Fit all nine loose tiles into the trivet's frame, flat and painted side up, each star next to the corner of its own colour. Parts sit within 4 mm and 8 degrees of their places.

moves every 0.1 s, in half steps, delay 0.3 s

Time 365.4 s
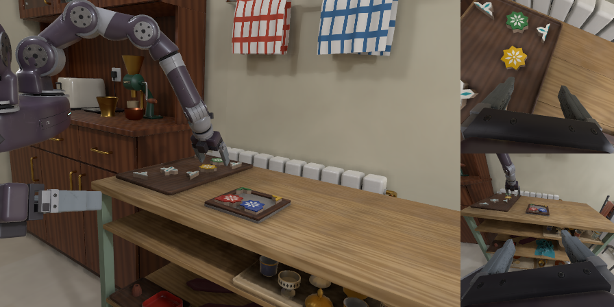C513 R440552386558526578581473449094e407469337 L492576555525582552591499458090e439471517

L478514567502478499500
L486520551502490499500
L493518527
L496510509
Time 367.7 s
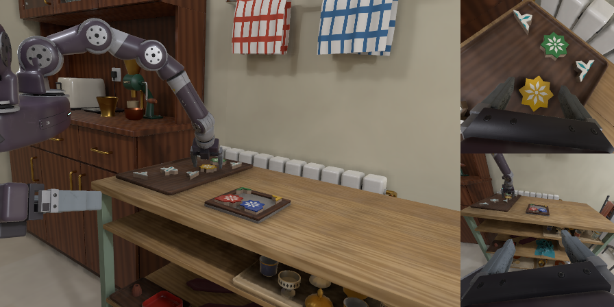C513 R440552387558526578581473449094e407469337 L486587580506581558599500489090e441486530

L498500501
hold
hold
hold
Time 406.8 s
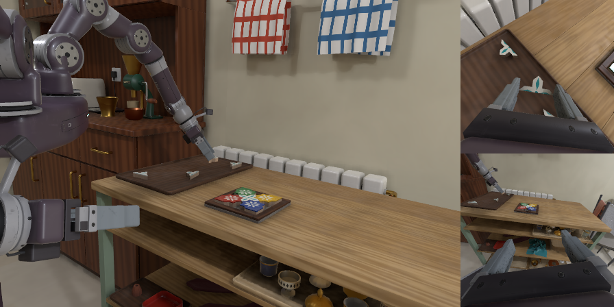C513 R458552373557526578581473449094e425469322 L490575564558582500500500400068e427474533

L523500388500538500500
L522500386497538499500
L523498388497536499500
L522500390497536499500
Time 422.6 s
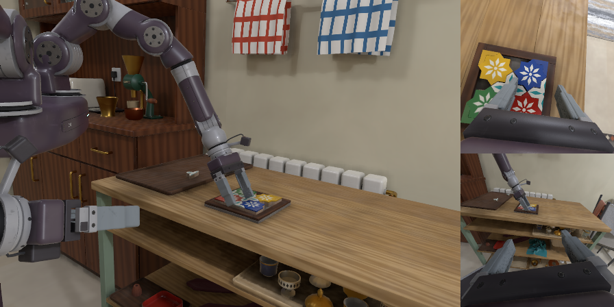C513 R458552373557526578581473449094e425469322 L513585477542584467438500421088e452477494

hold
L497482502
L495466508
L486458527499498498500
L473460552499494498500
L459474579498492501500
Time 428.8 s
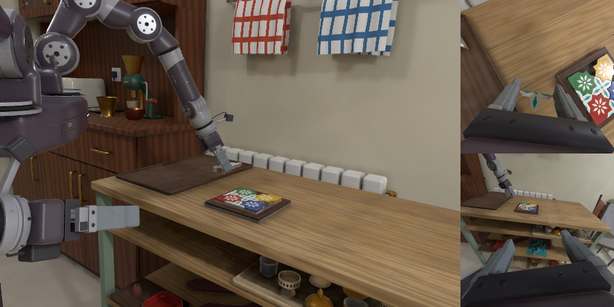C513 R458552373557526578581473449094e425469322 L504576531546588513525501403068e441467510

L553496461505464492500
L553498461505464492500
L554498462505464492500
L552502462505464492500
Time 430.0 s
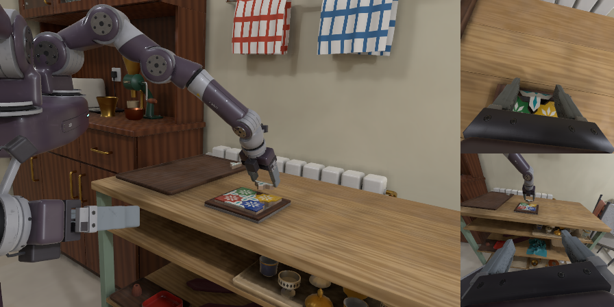C513 R458552373557526578581473449094e425469322 L534580508533583545579502439068e456495485

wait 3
L498498501
hold
hold
L497508502
L495516503
L496516500
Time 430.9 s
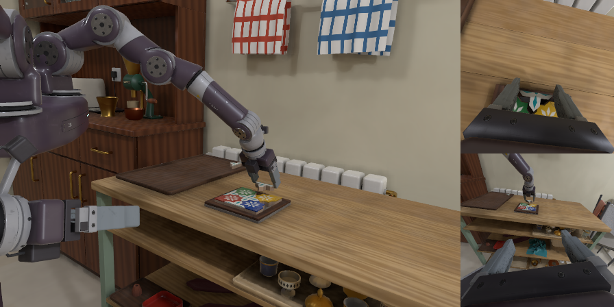C513 R458552373557526578581473449094e425469322 L534581508534583545579501439068e456495485

L496510498
L492506495
L490502492
L490498492
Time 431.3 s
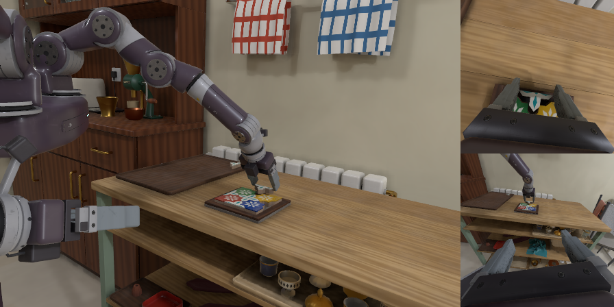C513 R458552373557526578581473449094e425469322 L534583508534583545579501439068e456497486

L490498492
L491500494
L494500494
hold
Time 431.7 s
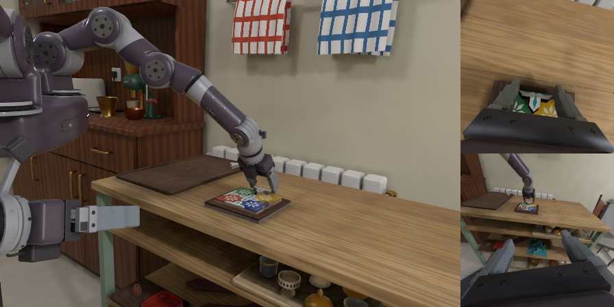C513 R458552373557526578581473449094e425469322 L532584507534583545579501439068e456497485

hold
L498500501
hold
hold
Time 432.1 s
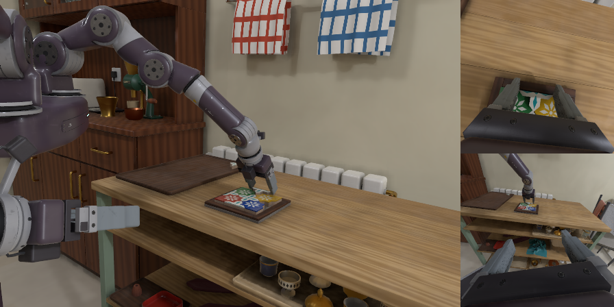C513 R458552373557526578581473449094e425469322 L531585505534583545579502439068e455497484

hold
L498498501500500500513
hold
hold
L497498502
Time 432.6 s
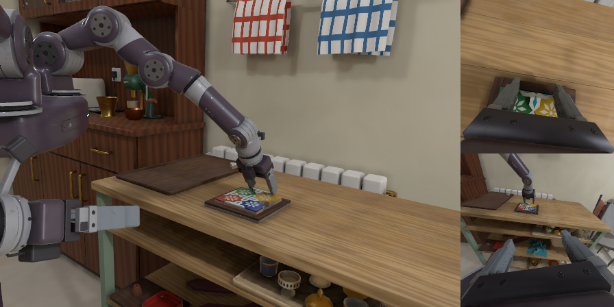C513 R458552373557526578581473449094e425469322 L531585505534583545579502439068e455497484

hold
hold
hold
L498482501
L497466507
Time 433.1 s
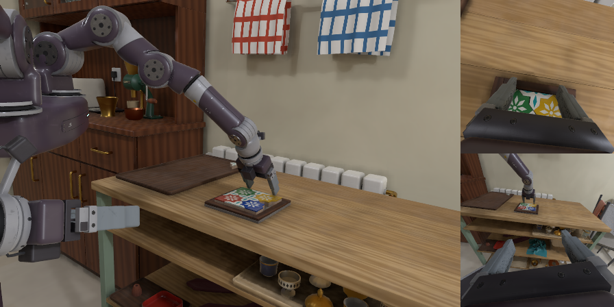C513 R458552373557526578581473449094e425469322 L531585505534583545579502439081e455497484

L492456529501500497500
L488458557
L481472584503500498500
L478490602505500497500
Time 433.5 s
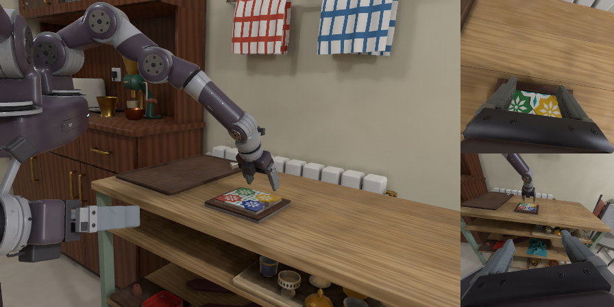C513 R458552373557526578581473449094e425469322 L531581506534582545579501438081e455494484

L477498608505500497500
L475498609505498497500
L475498609505498497500
L476498611504500495500
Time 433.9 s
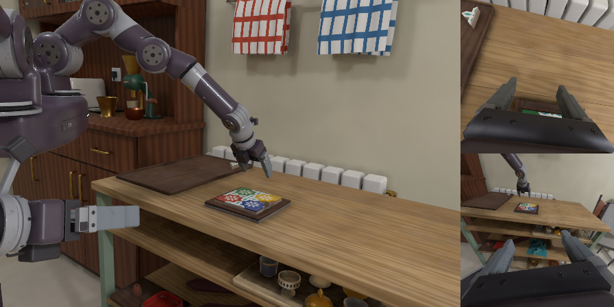C513 R458552373557526578581473449094e425469322 L528576524536581547579501438081e452488492

L475498609504500495500
L475498609505500497500
L475498609505498497500
L477498608505498497500
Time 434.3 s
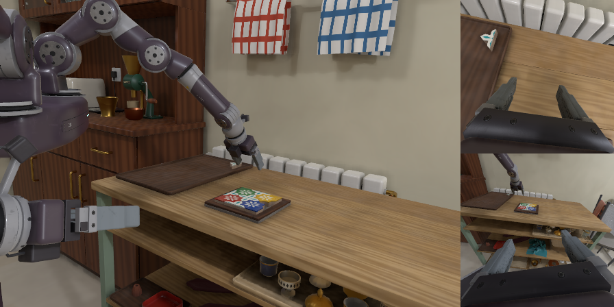C513 R458552373557526578581473449094e425469322 L523576547538578549579500438081e449488503

L475498609504498495500
L475498609504500495500
L476502603504500495500
L479506597505500497500
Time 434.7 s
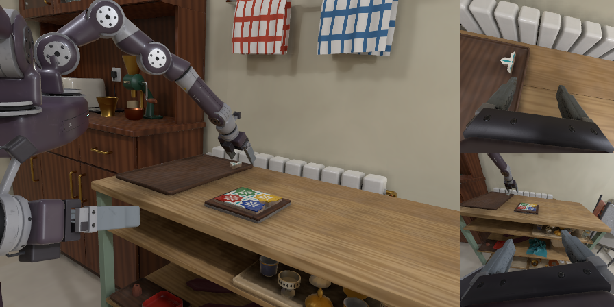C513 R458552373557526578581473449094e425469322 L518576569539576552579501439081e446489515

L483514576
L487518552503500498500
L492516526
L498510508
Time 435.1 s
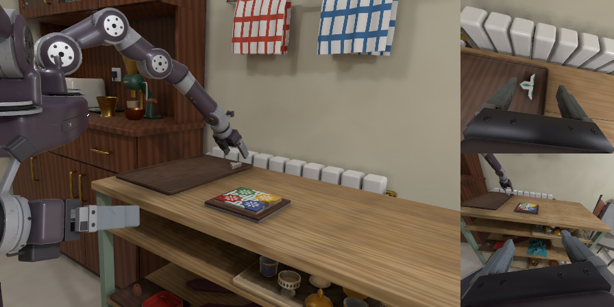C513 R458552373557526578581473449094e425469322 L514577590541574553579500439081e445492526

hold
hold
hold
hold
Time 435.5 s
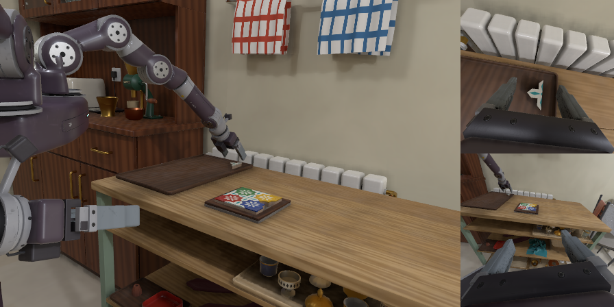C513 R458552373557526578581473449094e425469322 L513581594541573554579500439081e444497530

hold
hold
hold
L499498498
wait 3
L498498501
hold
hold
L498508504500498500473
L497520507499496498500
L498526504499496498500
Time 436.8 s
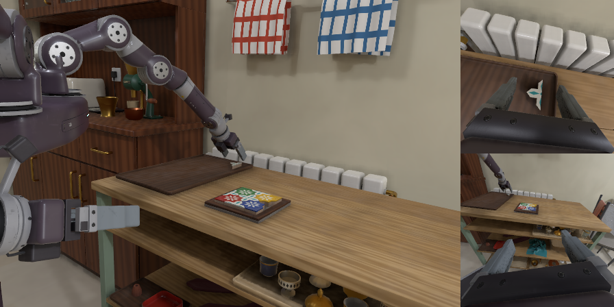C513 R458552373557526578581473449094e425469322 L513581594541573554579500439081e444497530

L498524504500496500500
L498518501
L498510501
hold
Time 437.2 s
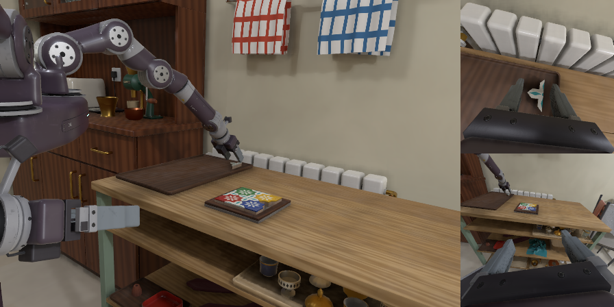C513 R458552373557526578581473449094e425469322 L513584595541573555581500441054e444501531

hold
hold
L497500499500500500469
hold
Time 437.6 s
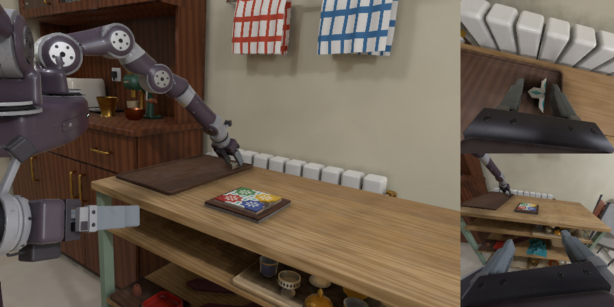C513 R458552373557526578581473449094e425469322 L513587595540573555581500442054e445503531

hold
L500498500
hold
hold
hold
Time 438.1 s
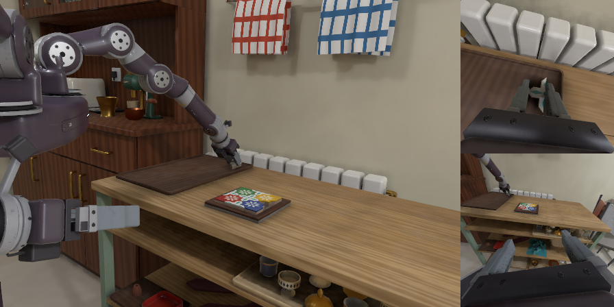C513 R458552373557526578581473449094e425469322 L513587595540573555581500442034e445504530

L498486501
L497472499
Re500502500 L498450489e495458491
Re500502500 L502438476e494446483
Re500502500 L509446445e497452464
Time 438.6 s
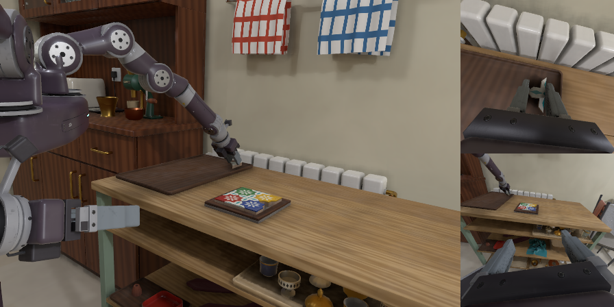C513 R458552373557526578581473449094e425469322 L513586595540573555581500441034e445503530

L513470414
L519488397
Re501500502 L520496394498502501500e505486443
L518500395e506488445
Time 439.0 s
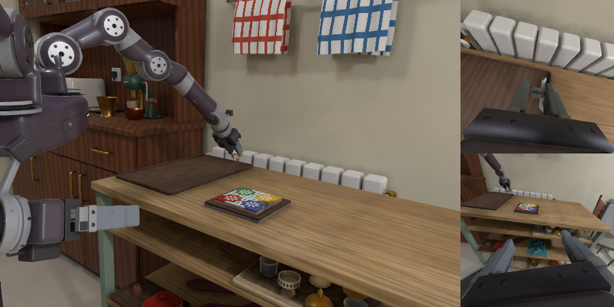C513 R458552373557526578581473449094e425469322 L514575587540573555581500441034e444494526

Re500502500 L518502395e512484446
L518500395e512488443
L517502394e511492444
L519500393500502500500e509496445
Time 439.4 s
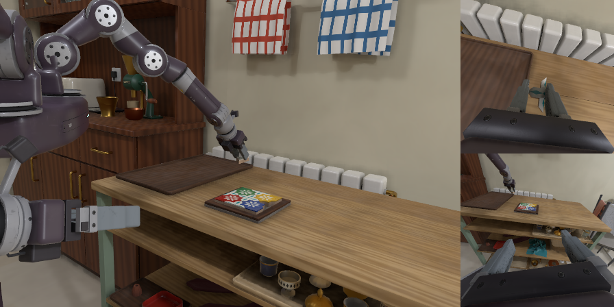C513 R458552373557526578581473449094e425469322 L518575566540573555581501441034e444491514

L518500395
L518500395
L516500396
L518500395497502499500
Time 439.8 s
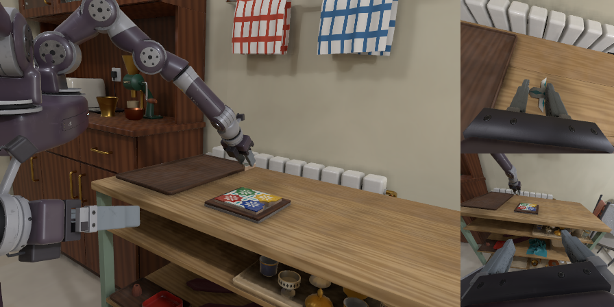C513 R458552373557526578581473449094e425469322 L522575544540573555580501440034e446489503

L518500395
L516500396
L516500396500502500500
L517498398
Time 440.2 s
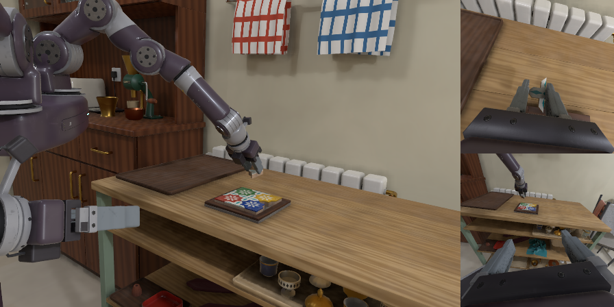C513 R458552373557526578581473449094e425469322 L526575522541573555580500440034e448489491

L517500398
L517504401e518516445
L514508407498502501500
L510516428
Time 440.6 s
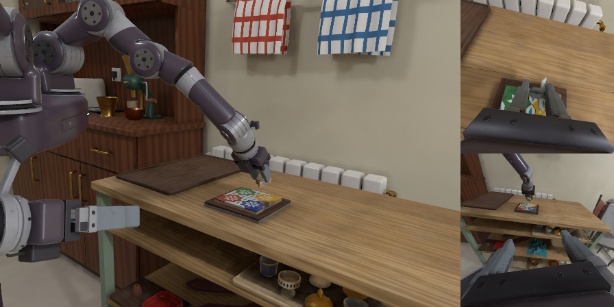C513 R458552373557526578581473449094e425469322 L530575500541573555580501439034e451491480

L509522453
L504520476
L500510493
hold
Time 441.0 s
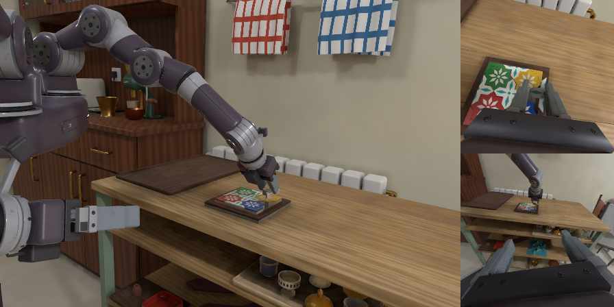C513 R458552373557526578581473449094e425469322 L533578483540574554579502439034e454496469

hold
hold
hold
hold
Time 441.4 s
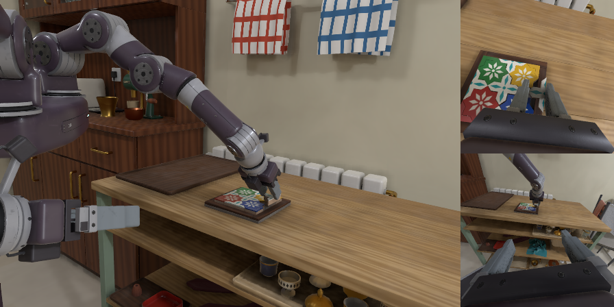C513 R458552373557526578581473449094e425469322 L534580481541574554579501439034e455500467

hold
L497498502
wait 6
L499506503
L499514505
L497518507e506508499
L496512505e506500499
L491506505
